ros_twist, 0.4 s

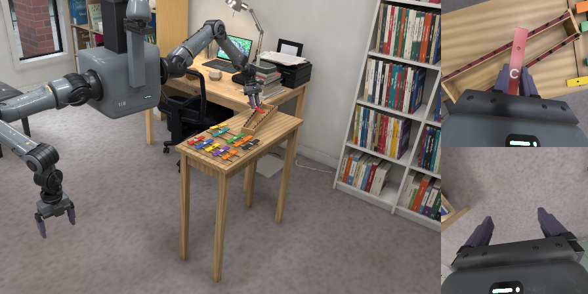R 333 -507 854, 0 0 -100, 0 100 0, 94. L 120 796 897, 41 -6 -91, -30 -95 -7, 24. Base. Camera 1458 -890 1808, -60 63 -49, 70 71 6

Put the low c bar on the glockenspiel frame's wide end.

right_twist: {linear: {x: 0.000, y: 0.000, z: 0.000}, angular: {x: 0.00, y: 0.00, z: 0.00}}
right_gripper: {position: 0.094}
left_twist: {linear: {x: -0.057, y: 0.261, z: -0.002}, angular: {x: 0.08, y: 0.00, z: 1.08}}
left_gripper: {position: 0.014}
cmd_vel: {linear: {x: 0.000, y: 0.000}, angular: {z: 0.000}}
